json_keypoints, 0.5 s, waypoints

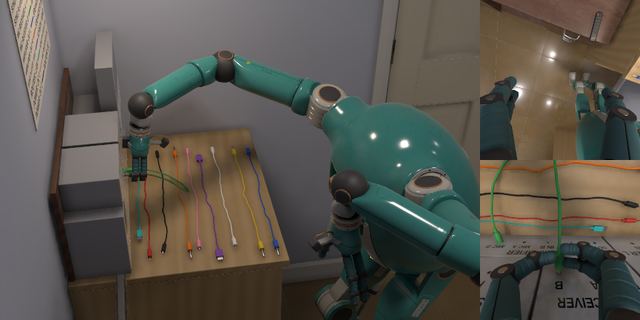R 611 -383 132, 14 -3 -99, 20 98 0, 5, tips 0 -13 129, 12 8 130, -12 10 131. L 365 311 262, 0 0 -100, 0 -100 0, 126, tips 0 75 145, 12 -74 147, -12 -74 147. Base. Camera 980 1171 1305, -33 -74 -58, -91 42 -1
{"right": {"points": [594.1, -379.2, 250.3, 608.7, -394.7, 131.5, 613.6, -370.5, 131.5], "thumb": [0.0, -12.9, 129.3], "index": [11.5, 8.1, 129.9], "middle": [-11.5, 9.7, 131.3]}, "left": {"points": [364.9, 311.5, 381.6, 365.4, 238.3, 261.7, 365.0, 384.4, 261.5], "thumb": [0.0, 75.1, 145.4], "index": [11.5, -74.0, 146.6], "middle": [-11.5, -74.0, 146.6]}, "base": [0.0, 0.0, 0.000]}

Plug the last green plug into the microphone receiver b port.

{"right": {"points": [607.5, -383.1, 250.2, 622.7, -396.4, 131.5, 626.8, -376.9, 131.5], "thumb": [0.0, 11.1, 110.3], "index": [11.5, -10.9, 116.9], "middle": [-11.5, -13.2, 116.3]}, "left": {"points": [365.3, 311.3, 380.8, 365.5, 238.2, 260.8, 365.2, 384.3, 260.7]}, "base": [-0.3, -0.1, 0.000]}
